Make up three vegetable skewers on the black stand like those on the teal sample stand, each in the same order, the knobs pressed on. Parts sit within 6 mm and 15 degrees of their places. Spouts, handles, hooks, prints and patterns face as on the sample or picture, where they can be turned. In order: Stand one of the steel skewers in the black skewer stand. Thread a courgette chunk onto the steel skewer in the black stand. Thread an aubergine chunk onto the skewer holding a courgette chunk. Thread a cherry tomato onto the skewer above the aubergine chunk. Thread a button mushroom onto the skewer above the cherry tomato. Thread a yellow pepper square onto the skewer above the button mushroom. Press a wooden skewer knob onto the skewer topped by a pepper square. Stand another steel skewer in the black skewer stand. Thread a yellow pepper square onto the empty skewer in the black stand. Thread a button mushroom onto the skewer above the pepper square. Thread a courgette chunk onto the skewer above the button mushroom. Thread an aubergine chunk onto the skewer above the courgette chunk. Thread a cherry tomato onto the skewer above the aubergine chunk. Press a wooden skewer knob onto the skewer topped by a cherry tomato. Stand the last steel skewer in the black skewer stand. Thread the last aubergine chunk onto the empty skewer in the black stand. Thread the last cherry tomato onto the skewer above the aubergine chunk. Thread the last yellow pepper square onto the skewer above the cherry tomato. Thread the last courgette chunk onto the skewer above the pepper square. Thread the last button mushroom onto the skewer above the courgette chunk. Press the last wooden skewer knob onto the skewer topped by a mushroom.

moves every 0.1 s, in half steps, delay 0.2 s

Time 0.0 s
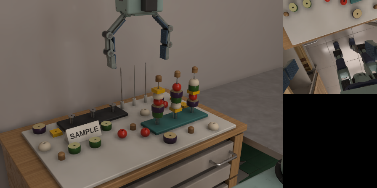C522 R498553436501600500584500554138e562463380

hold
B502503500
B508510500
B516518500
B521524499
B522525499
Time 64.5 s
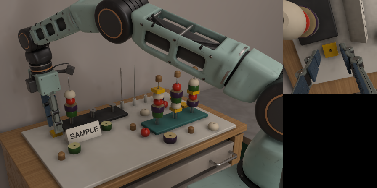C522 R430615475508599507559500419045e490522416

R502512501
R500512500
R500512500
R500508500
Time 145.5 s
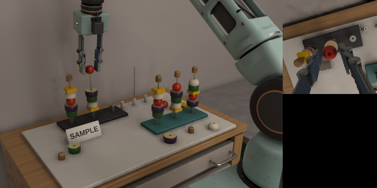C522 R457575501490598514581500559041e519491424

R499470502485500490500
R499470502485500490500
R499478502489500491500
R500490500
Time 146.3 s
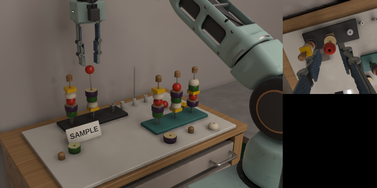C522 R457568501498600503581500559041e514503431

hold
hold
hold
hold
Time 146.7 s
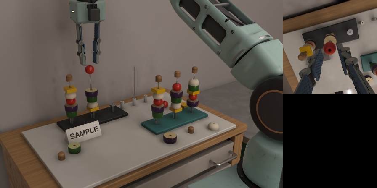C522 R457568501498600503581500559028e514503431

hold
R500504500
R498512499
R498518499
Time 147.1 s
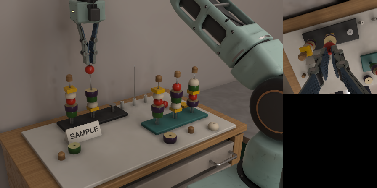C522 R457568501498600503581500559009e514503431

R500516500
R502512501
R502518501
R500524500
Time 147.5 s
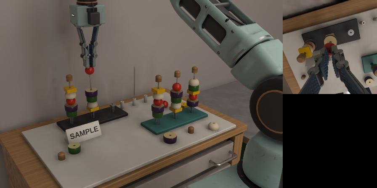C522 R457571501498600503581500559009e514503431

R500532500
R500544500
R503558499
R503558499
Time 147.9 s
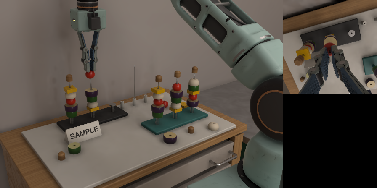C522 R457575501497600503581500559009e514502431

R503546499
R501530498
R500516500
R500508500
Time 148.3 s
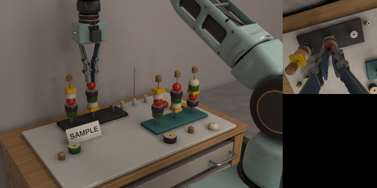C522 R457584501498600503581500559009e514503431

hold
hold
hold
R500492500498500499524
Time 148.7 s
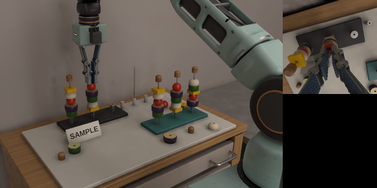C522 R457585501497600503581500559009e514503431

R502472501
R510446499
R524432493502498501500
R553436486504498502500
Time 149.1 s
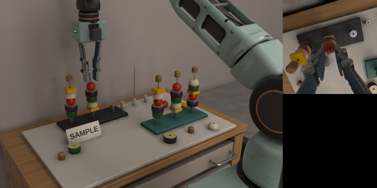C522 R458581501498600502581500559028e514503431

R580452480504498502500
R598470476504496502500
R600484475504496502500
R603490475504496502500
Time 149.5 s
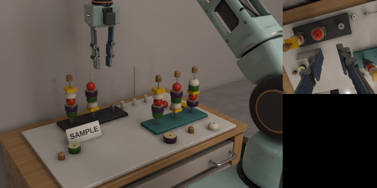C522 R471569497496600505580500560033e523489425

R601492474502496501500
R601494474502496501500
R602494476502498501500
R602500476504498502500
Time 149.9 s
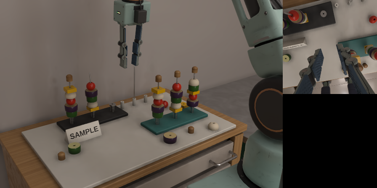C522 R493567492494600508578500563033e538475414

R603508475504496502500
R599520474502496501500
R595532477502496501500
R587550479501496503500
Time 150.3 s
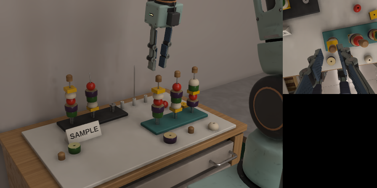C522 R515568486491599511576500565033e550467403

R580564480502498501500
R565578486502498501500
R550588489
R539596492
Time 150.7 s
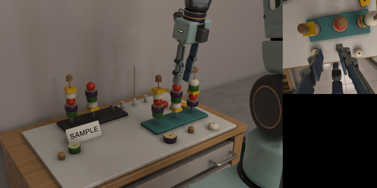C522 R533579482489599512575500566033e556465399

R529598493502500501500
R516592495
R511584497501500498500
R504564500
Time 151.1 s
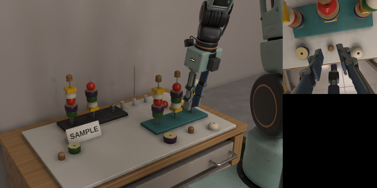C522 R541600480488598513574501567033e557468407

R500540500
R499518497
hold
hold
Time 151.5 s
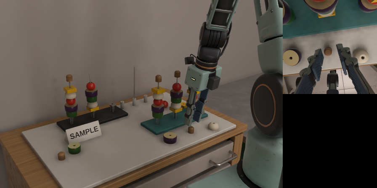C522 R541612480489599513574500567033e556473417

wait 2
R498504499
R496508498
R497512496
R497510496
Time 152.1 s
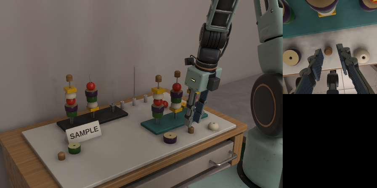C522 R541612479489599513574500567033e556473417

R497510496
R498512499
R500512500
R500512500
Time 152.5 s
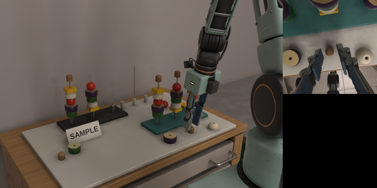C522 R541615478489599513574500567033e556474419

R500510500
R500510500
R500512500
hold
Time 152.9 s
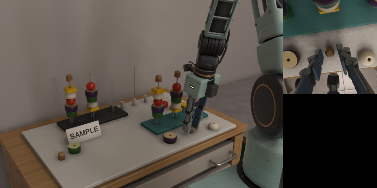C522 R540617478489599513574500567033e556475421

R500504500
R500500500500500500467
hold
hold
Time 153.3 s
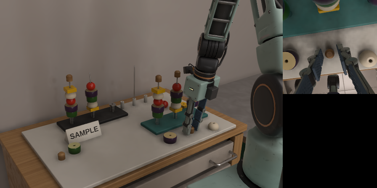C522 R540619478489599513574500567033e556476422

hold
hold
hold
hold
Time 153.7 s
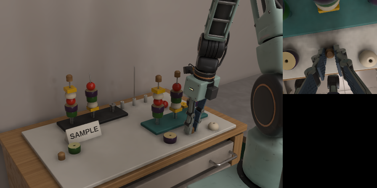C522 R540619478489599513574500567019e556476422

hold
R500484500
R500462500
R498436499
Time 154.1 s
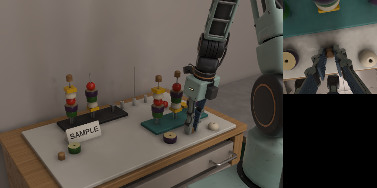C522 R540619478489599513574500567018e556476422

R495416502
R486400504
R479394505
R469396506
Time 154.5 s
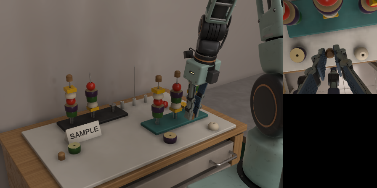C522 R540603479489598513574500567018e556471412

R460400510499502502500
R446410516
R432418520500502500500
R419432524500502500500
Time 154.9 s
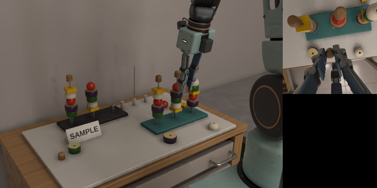C522 R533581481488598513575500566018e556465400

R409446525500502500500
R403464527499504502500
R398476528
R395488529502504501500
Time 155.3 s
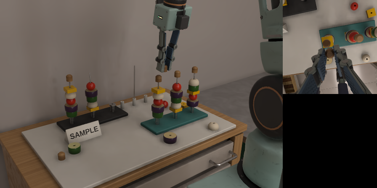C522 R515567486489599513576500565018e552466399

R392494530502504501500
R394500531
R394502531501504503500
R395504529
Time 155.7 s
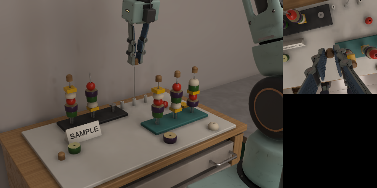C522 R492565492490599513578500563018e543471408

R396504527502504501500
R403504527
R411506524502502501500
R437510520501502503500
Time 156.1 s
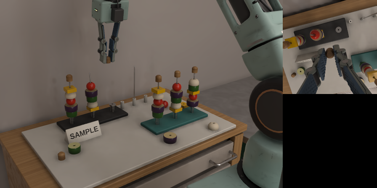C522 R469565498490599513580500560018e530481418

R461510513
R483504506
hold
hold
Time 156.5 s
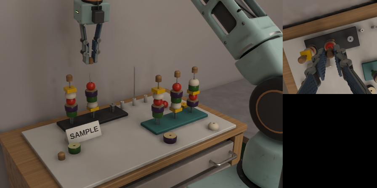C522 R457567502490599514581500559018e520491424

R500500500
R500502500
R499512497
R498522495
